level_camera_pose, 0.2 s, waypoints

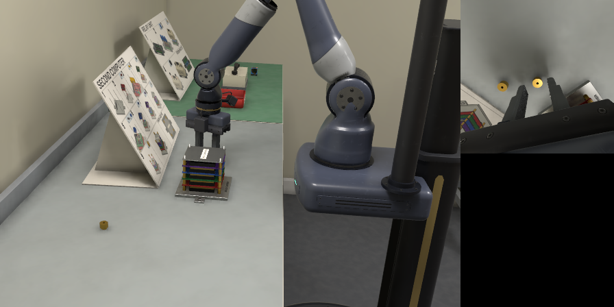R -38 566 1359, 0 100 0, 88 0 -48, 36. Base. Camera 605, 2 38 92, 100 -4 0
R490641590500600500588500452036 B500500500

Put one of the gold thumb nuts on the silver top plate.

R490646590
